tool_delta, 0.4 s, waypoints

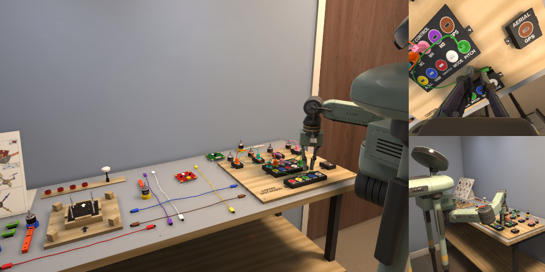R 399 485 1035, -1 100 1, 97 1 -25, 14. Base. Camera 539, -1 31 95, 100 5 0

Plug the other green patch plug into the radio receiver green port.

R495484501499500589500 B500500500
